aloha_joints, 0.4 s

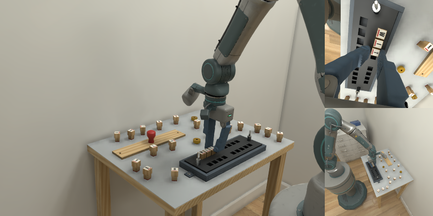R joints 18 23 125 1 30 78, 445 -134 47, 3 0 -100, 99 -12 3, 24. Torso joints 109. Camera -35 643 494, 63 -70 -34, -74 -67 2
[0.317, 0.400, 2.185, 0.012, 0.526, 1.361, 0.26, 0.109]

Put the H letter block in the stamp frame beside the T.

[0.446, 0.335, 2.167, 0.032, 0.617, 0.844, 0.32, 0.109]
